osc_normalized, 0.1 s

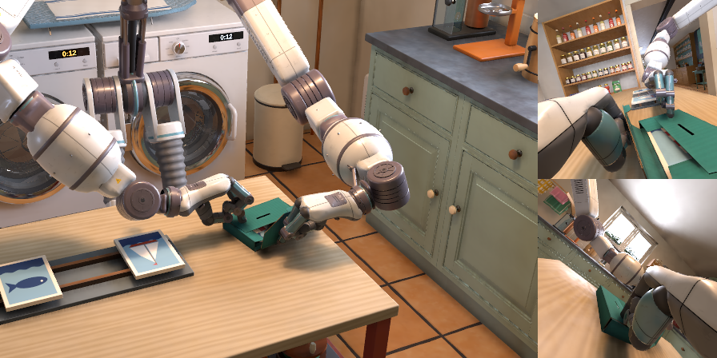R 647 62 41, 13 68 -73, -4 74 68, 0, tips 30 55 100, 27 53 151, 8 54 93. L 750 120 32, -24 -55 -80, -29 83 -48, 0, tips 30 -54 100, 26 -60 154, 8 -55 93. Base. Camera 2025 -499 937, -80 36 -47, 39 92 4

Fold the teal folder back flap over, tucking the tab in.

[0.000, 0.000, 0.000, 0.000, 0.000, 0.000, 1.00, 0.000, 0.000, 0.000, 0.000, 0.000, 0.000, 0.000, 0.000, 0.000, -0.021, -0.006, 0.015, -0.002, -0.010, 0.042, 1.00, 0.000, 0.000, 0.000, 0.000, 0.000, 0.000, 0.000, 0.000, 0.000, 0.000, 0.000, 0.000]
